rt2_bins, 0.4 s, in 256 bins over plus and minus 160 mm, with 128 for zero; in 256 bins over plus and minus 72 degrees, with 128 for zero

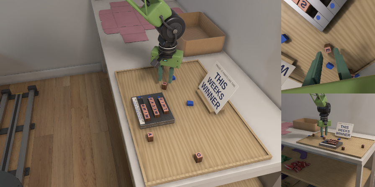R 954 100 45, 1 0 -100, -86 52 -1, 30. Camera 725 -653 651, 13 75 -65, 98 -17 -1

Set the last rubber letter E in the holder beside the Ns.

0 128 128 113 128 129 128 228
